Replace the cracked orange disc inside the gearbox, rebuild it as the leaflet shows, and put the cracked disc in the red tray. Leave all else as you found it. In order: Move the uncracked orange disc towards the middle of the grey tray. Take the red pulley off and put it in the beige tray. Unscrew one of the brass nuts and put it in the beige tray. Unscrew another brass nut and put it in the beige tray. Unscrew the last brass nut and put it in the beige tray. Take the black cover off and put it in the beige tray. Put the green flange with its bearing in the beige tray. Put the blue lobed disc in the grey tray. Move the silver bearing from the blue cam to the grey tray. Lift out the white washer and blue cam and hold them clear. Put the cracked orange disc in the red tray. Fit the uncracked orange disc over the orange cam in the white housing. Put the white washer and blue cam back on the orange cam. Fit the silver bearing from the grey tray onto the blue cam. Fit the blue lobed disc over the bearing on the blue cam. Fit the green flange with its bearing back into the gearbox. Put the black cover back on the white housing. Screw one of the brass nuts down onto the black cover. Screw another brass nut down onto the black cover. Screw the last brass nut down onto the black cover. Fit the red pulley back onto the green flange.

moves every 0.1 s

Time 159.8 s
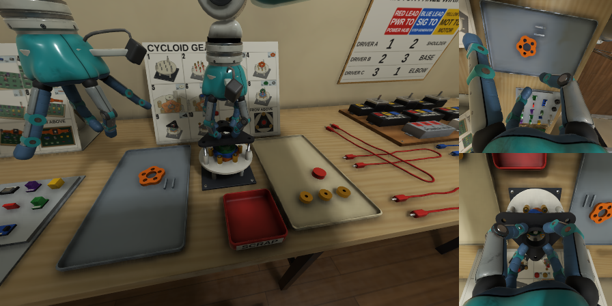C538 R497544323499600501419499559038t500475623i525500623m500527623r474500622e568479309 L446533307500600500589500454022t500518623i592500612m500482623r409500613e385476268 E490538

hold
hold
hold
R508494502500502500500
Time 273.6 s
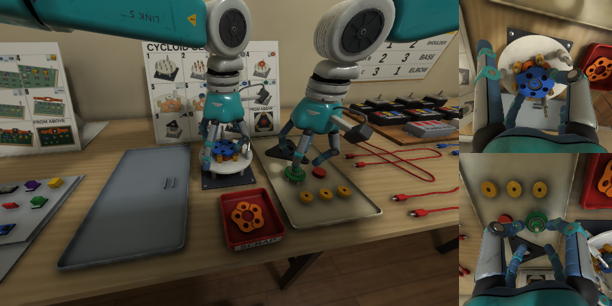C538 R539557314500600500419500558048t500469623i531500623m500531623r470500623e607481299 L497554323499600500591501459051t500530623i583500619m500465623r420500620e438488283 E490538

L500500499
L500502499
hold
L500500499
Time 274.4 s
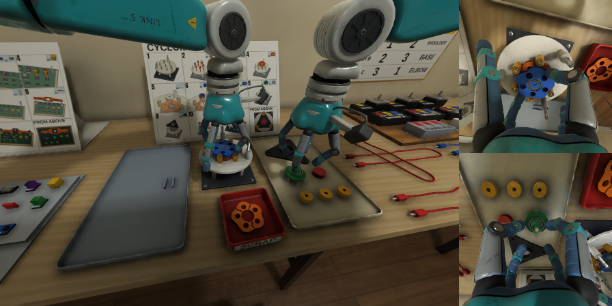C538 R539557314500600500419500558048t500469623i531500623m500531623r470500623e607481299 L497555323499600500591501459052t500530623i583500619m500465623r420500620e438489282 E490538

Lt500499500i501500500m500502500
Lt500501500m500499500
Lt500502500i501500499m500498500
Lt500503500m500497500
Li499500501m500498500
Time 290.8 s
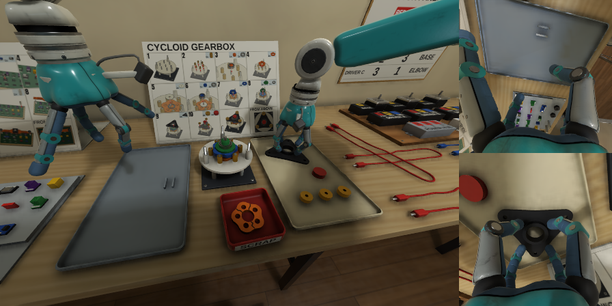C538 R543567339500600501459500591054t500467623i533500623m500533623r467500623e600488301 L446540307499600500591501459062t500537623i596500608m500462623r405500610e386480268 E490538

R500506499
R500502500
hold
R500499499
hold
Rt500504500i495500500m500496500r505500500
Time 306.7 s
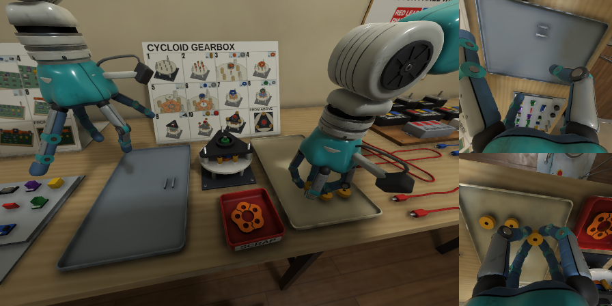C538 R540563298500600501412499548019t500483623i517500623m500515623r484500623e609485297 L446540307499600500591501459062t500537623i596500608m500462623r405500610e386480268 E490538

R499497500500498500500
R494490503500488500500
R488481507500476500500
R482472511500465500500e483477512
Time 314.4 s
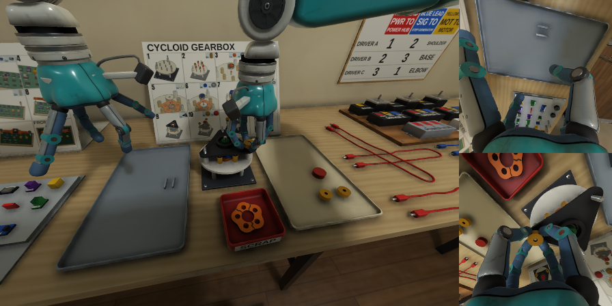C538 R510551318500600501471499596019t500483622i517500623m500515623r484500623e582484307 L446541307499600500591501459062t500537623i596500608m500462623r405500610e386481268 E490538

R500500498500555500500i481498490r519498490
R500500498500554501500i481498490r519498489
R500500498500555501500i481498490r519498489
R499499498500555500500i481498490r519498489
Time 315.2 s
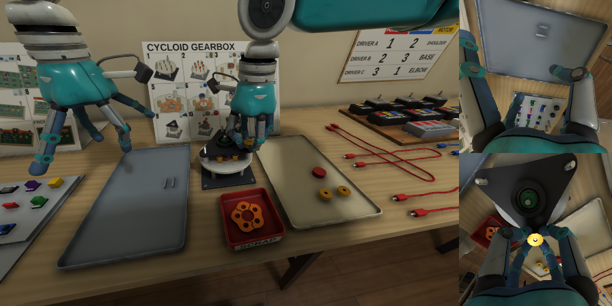C538 R510551318500600501597500524019t500483622i517500623m500515623r484500623e582490306 L446540307499600500591501459062t500537623i596500608m500462623r405500610e386481268 E490538

R499500499500502500500i481498490r519498489
Ri481498490r519498489
Rt500510495i485498493m500486493r515498493
R499499500500498500500t500503499i495499498m500495498r505499498
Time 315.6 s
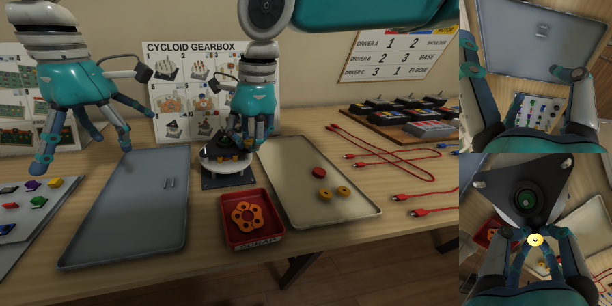C538 R510551318500600501597500522019t500483622i517500623m500516623r484500623e582490306 L446540307499600500591501459062t500537623i596500608m500462623r405500610e386481268 E490538

R499499500500493500500t500499500i501500500m500501500r499500500
R499500499500474500500t500498500i502500500m500502500r498500500
R499500499500454500500t500498500i502500500m500502500r498500500e499492502
R500499499500445500500t500498500
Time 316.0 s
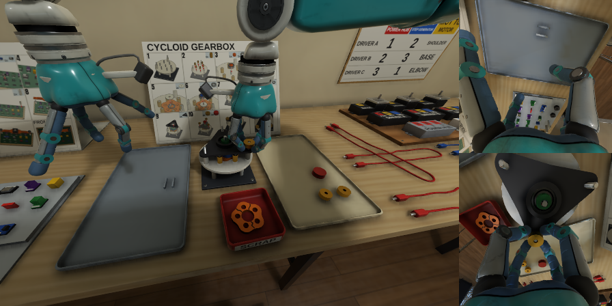C538 R510551318500600500583500556024t500481623i519500623m500519623r481500623e582488306 L446540307499600500591501459062t500537623i596500608m500462623r405500610e386481268 E490538

R500498500500443500500t500499500
R501498499500442500500t500501500i501500500
R501499499500441500500t500501500e499490502
R500499499501441500500
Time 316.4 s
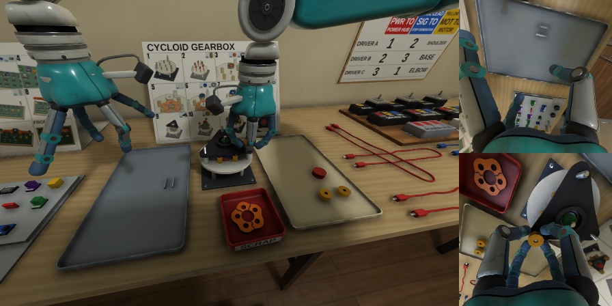C538 R510551318500600500499500600025t500481623i520500623m500519623r481500623e582485307 L446540307499600500591501459062t500537623i596500608m500462623r405500610e386481268 E490538

R500498499501442499500
R500498499500441499500i501500500m500501500r499500500
R500498499500441500500
R500499499500441500500t500499500e500493501
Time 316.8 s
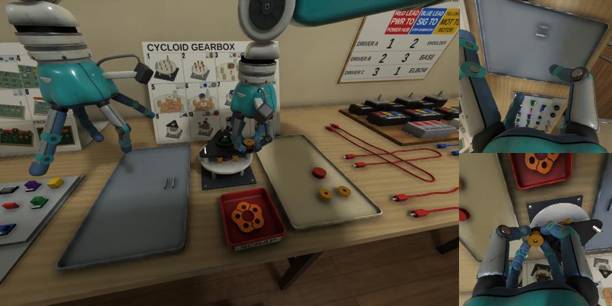C538 R510551318500600501429499570025t500481623i520500623m500519623r480500623e581482307 L446540307499600500591501459062t500537623i596500608m500462623r405500610e386481268 E490538

R500499499500442500500m500501500r499500500
R500498499500442499500m500501500
R501499499500441499500t500499500m500501500r499500500
R501499499500441500500m500501500e499493501
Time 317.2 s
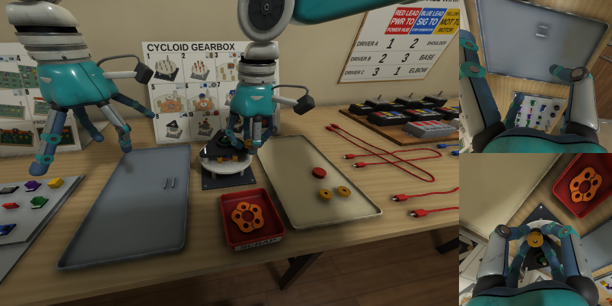C538 R510551318500600500401500490027t500480623i521500623m500520623r479500623e581480308 L446540307499600500591501459062t500537623i596500608m500462623r405500610e386481268 E490538

R500499500500442500500
R500498499501441500500
R500499499500441500500
R501498499500442500500e497493501
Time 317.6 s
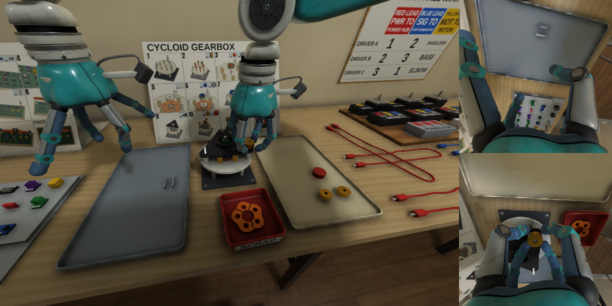C538 R510551318500600500445500417028t500479623i521500623m500521623r479500623e580478308 L446540307499600500591501459062t500537623i596500608m500462623r405500610e386481268 E490538

R500498499500441500500
R500498499501441500500
R501499499501442500500
R501499499500441500500
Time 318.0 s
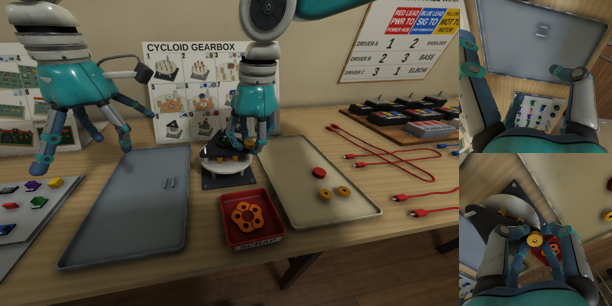C538 R510551318500600501540501409028t500479623i521500623m500521623r479500623e580476308 L446540307499600500591501459062t500537623i596500608m500462623r405500610e386481268 E490538

R500499499500442500500e497494501
R500498499500442500500
R500498500501445500500
R500498500501465500500
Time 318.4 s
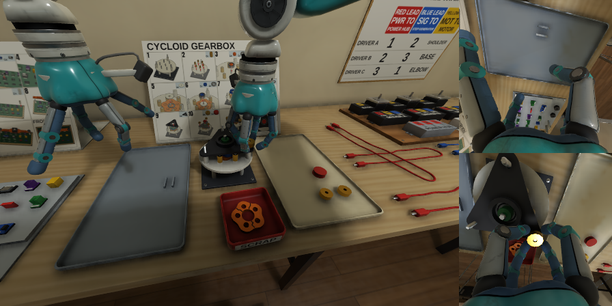C538 R510550318500600501592501460028t500479623i521500623m500521623r479500623e580473309 L446540307499600500591501459062t500537623i596500608m500462623r405500610e386480268 E490538

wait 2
R500499499500500500500
hold
Rt500503500i496500500m500496500r504500500
R500499499500502500500t500504500i495500500m500495500r505500500
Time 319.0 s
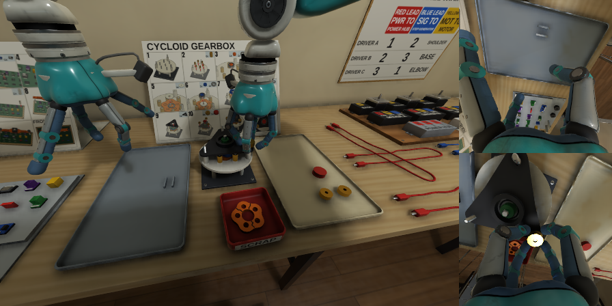C538 R510550318500600501596500470026t500481623i519500623m500520623r480500623e579473309 L446540307499600500591501459062t500537623i596500608m500462623r405500610e386480268 E490538

R500499499500507500500i495500500m500495500r505500500
R501498499500525500500t500499501i499500500m500495500r505500500
R501498499500544500500t500502499i495500498m500495498r505500498
R500499499500555500500t500508496i487500494m500489494r512500494
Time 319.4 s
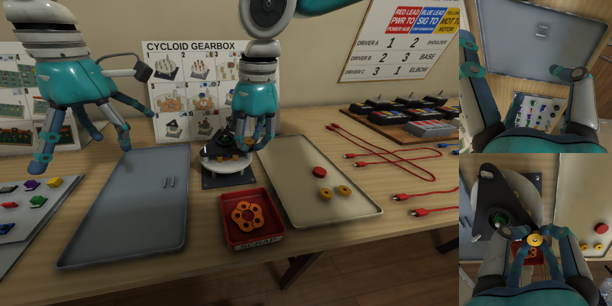C538 R510550318500600501579500438022t500481624i518500624m500516624r483500624e580474309 L446540307499600500591501459062t500537623i596500608m500462623r405500610e386480268 E490538

R500499499500558500500t500511495i485500492m500487493r515500492e499501500
R500498500500558500500
R500498500500559500500m500489494
R501498500500559500500
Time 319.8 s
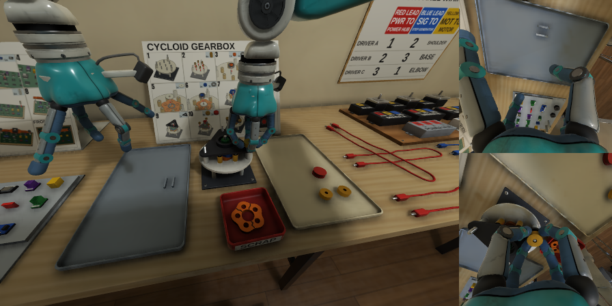C538 R510551318500600500492500400020t500483623i516500623m500516623r483500623e580476308 L446540307499600500591501459062t500537623i596500608m500462623r405500610e386480268 E490538

R501498500500558501500i487499494m500488494
R501498499500559500500t500510495i485499493m500486493r516499491
R501498499500559500500t500511494i483499491m500484491r518499490e499501500
R501498500500559500500t500513493i482499490m500482490r520499488
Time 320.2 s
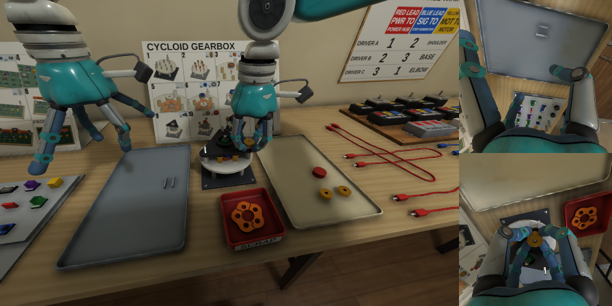C538 R510551318500600500418500443019t500483622i516500623m500516623r483500623e580478308 L446540307499600500591501459062t500537623i596500608m500462623r405500610e386480268 E490538

R501498499500559500500i482499490r520499489
R501498499500559500500t500512494i481499490r519499489
R501498499500558500500i481499490r519499489
R501498499500559500500
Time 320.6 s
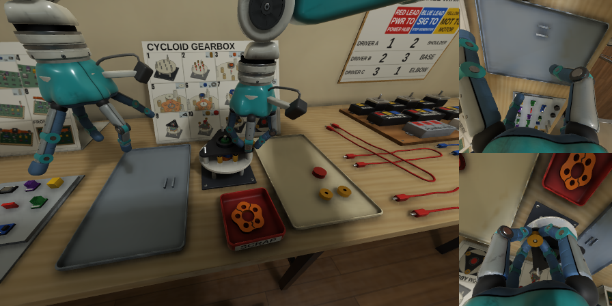C538 R510551318500600501404500528019t500483622i516500623m500516623r484500623e581480308 L446540307499600500591501459062t500537623i596500608m500462623r405500610e386480268 E490538

R501498499500559500500
R501498499500559500500e502504499
R501498499500559500500
R501498498500559500500
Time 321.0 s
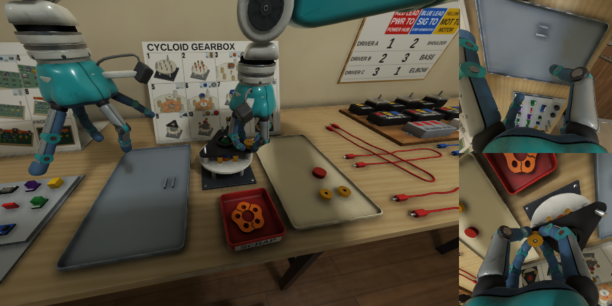C538 R510551318500600500452500588019t500483622i516500623m500516623r484500623e581483307 L446540307499600500591501459062t500537623i596500608m500462623r405500610e386481268 E490538

R501498498500558501500
R501498498500558501500
R501498498500558500500e501504499
R500498498500558500500
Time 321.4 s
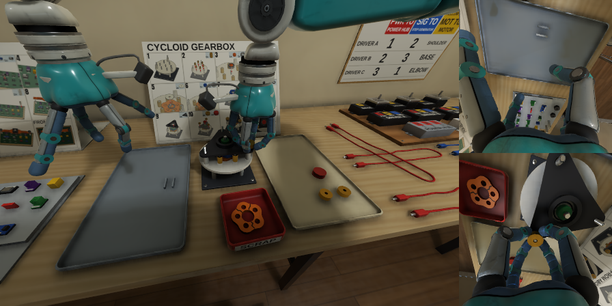C538 R510551318500600501546500589019t500483622i516500623m500516623r484500623e582486307 L446540307499600500591501459062t500537623i596500608m500462623r405500610e386481268 E490538

R500498498500558500500
R500498499500559501500i481499490r519499490
R500498499500554501500i481499490r519499490
R500498499500534500500i481499490m500483491r519499490
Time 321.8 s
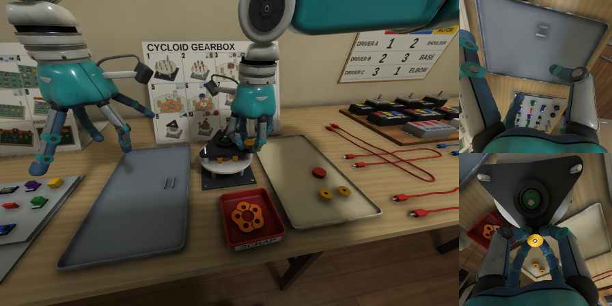C538 R511551318500600500594500533019t500483622i516500623m500516622r484500623e582490306 L446540307499600500591501459062t500537623i596500608m500462623r405500610e386481268 E490538

R500498499500512500500i481499490r519499490
Ri481499490r519499490
Ri481498490r519498490
Rt500510495i485499492m500487493r515499492
R500498499500499500500t500503499i495500498m500495498r505500498
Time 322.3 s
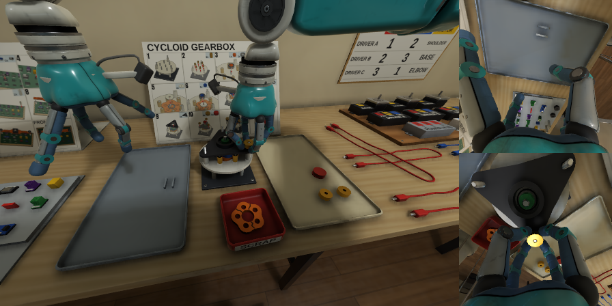C538 R511551318500600500597500523019t500483622i516500623m500516623r484500623e582491306 L446540307499600500591501459062t500537623i596500608m500462623r405500610e386481268 E490538

R500498499500494500500t500499500i501500500m500501500r499500500
R500498499500475500500t500498500i502500500m500502500r498500500e499493502
R500498499500455499500t500498500i502500500m500502500r498500500
R500498499501445499500
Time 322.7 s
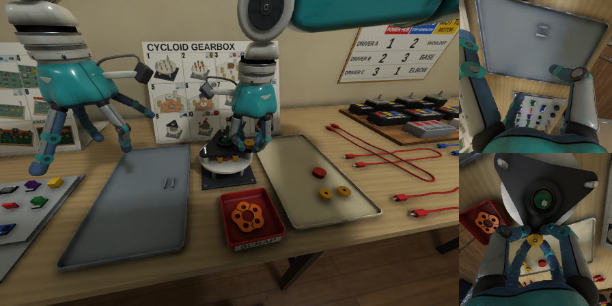C538 R510551318500600500576499565025t500480623i519500623m500518623r481500623e582488306 L446540307499600500591501459062t500537623i596500608m500462623r405500610e386481268 E490538

R500499499500443500500
R501499499500442500500e499490502
R501499499500442500500t500501500
R500498499500441500500
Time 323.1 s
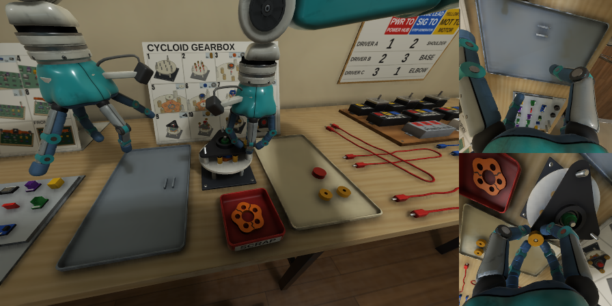C538 R510551318500600501510499599025t500480623i520500623m500519623r481500623e582485307 L446540307499600500591501459062t500537623i596500608m500462623r405500610e386481268 E490538

R500499499500441499500
R500498499500442499500
R500498499500442500500e500492501
R500499499500442500500
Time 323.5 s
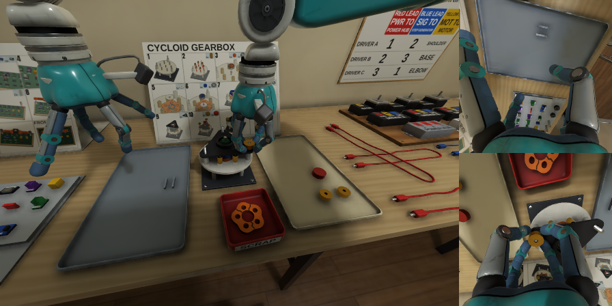C538 R510551318500600500422499563025t500481623i520500623m500519623r481500623e581482307 L446541307499600500591501459062t500537623i596500608m500462623r405500610e386481268 E490538

R500499499500441500500
R500499499500441500500
R500498499500441500500e500493501
R500498499501441500500
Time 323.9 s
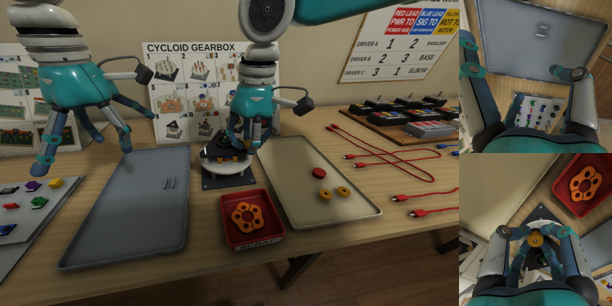C538 R510551318500600500402500479025t500481623i520500623m500519623r481500623e581480308 L446541307499600500591501459062t500537623i596500608m500462623r405500610e386481268 E490538

R501499499501441499500
R501498499500441499500 L500498499
R500498499500442500500e498493501
R500499499500442500500
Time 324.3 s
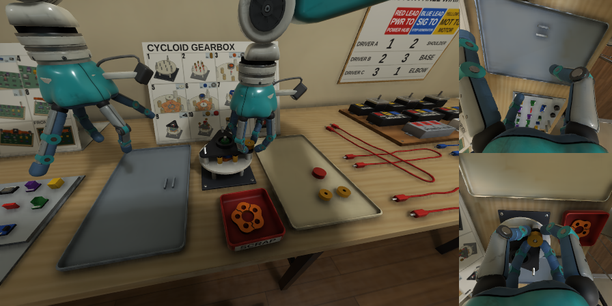C538 R510551318500600500454500411025t500481623i520500623m500519623r480500623e580477308 L446541307499600500591501459062t500537623i596500608m500462623r405500610e386481268 E490538

R500499499500441500500
R500499499500442500500
R500498499501442500500e498494501
R500498499501442500500
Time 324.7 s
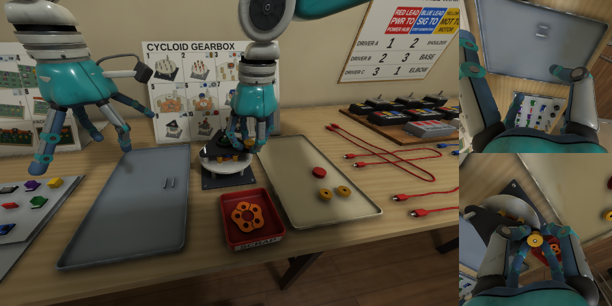C538 R510551318500600501539501408025t500481623i520500623m500519623r480500623e580475309 L446540307499600500591501459062t500537623i596500608m500462623r405500610e386480268 E490538

R501498499500442500500
R501499499500442500500
R501499499500445500500e499496500
R500499499500465500500
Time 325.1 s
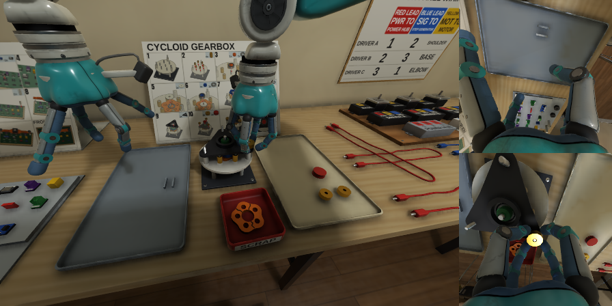C538 R510551318500600500594500465025t500480623i520500623m500519623r480500623e580474309 L446540307499600500591501459062t500537623i596500608m500462623r405500610e386481268 E490538

Rt500500499
hold
hold
R500498499500501500500t500503501i495500500m500496500r505500500
R500498499500506500500t500503501
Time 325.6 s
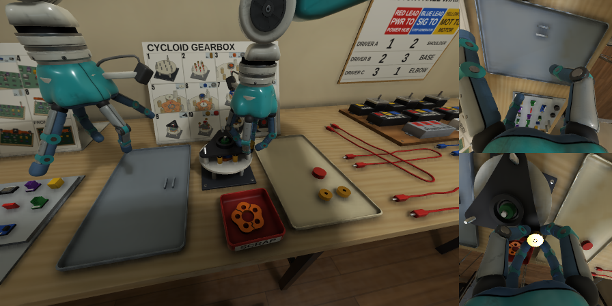C538 R510551318500600500595500469024t500481623i519500624m500518623r481500623e579474309 L446541307499600500591501459062t500537623i596500608m500462623r405500610e386481268 E490538

R500498499500525500500t500502501i497500500m500495500r506500500
R500499499500545500500t500503499i495500498m500496499r505500498
R500499499500555500500t500508496i487500494m500489495r512500494
R501499500500558500500t500513493i481500489m500483490r518500489
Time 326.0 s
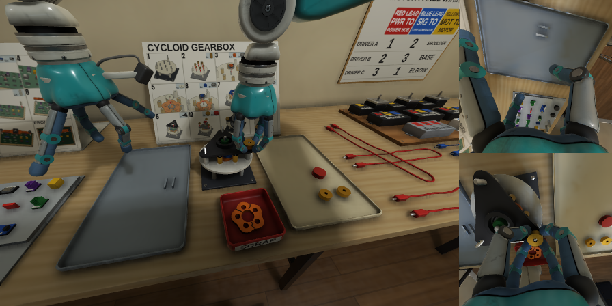C538 R510551318500600500571500429022t500482624i518500624m500517624r483500624e580475309 L446540307499600500591501459062t500537623i596500608m500462623r405500610e386481268 E490538

R501499500500558500500t500510495i485500492m500487493r514500492e500501500
R501498499500559500500
R501498499500559500500t500510495i485500492m500485492r516500491
R501498500500558500500t500511494i483500491m500483491r519500490
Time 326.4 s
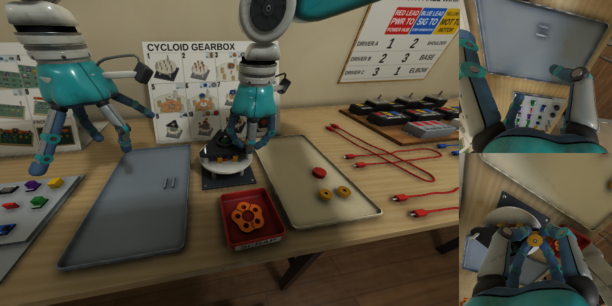C538 R510551318499600500491500400020t500483623i516500623m500516623r483500623e580476308 L446540307499600500591501459062t500537623i596500608m500462623r405500610e386481268 E490538

R501498499500559500500t500513493i481500489m500482489r520500488
R501498499500558500500i481500490r520500489
R501498499500558500500t500512494e499501500
R501498499500559500500
